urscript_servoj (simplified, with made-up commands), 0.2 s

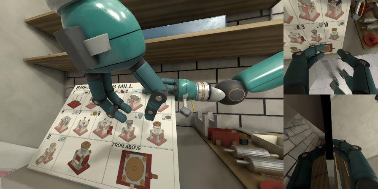R joints 96 91 -108 121 76 33 -46, 495 -163 234, 57 82 4, -72 48 51, 6, tips 0 -13 145, 12 10 147, -12 10 147. L joints 109 43 -74 131 -113 69 -14, 358 -78 185, 46 -45 -77, -70 -71 0, 33, tips 0 26 145, 12 -25 146, -12 -25 146. Torso joints 482. Base. Head -20 -1. Camera 192 -30 213, 94 -34 2, -34 -94 0
right: servoj([1.6775, 1.5830, -1.8821, 2.1075, 1.3203, 0.5693, -0.8017])
right: rq_move(242)
right: set_thumb([0.000, -0.013, 0.145])
right: set_index([0.012, 0.010, 0.147])
right: set_middle([-0.012, 0.010, 0.147])
left: servoj([1.9035, 0.7528, -1.2896, 2.2894, -1.9773, 1.2111, -0.2433])
left: rq_move(187)
left: set_thumb([0.000, 0.026, 0.145])
left: set_index([0.012, -0.025, 0.146])
left: set_middle([-0.012, -0.025, 0.146])
set_torso([0.482])
set_base([0.000, 0.000, 0.0000])
set_head([-0.3485, -0.0227])

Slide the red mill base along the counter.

right: rq_move(250)
right: set_thumb([0.000, -0.009, 0.146])
right: set_middle([-0.012, 0.011, 0.146])
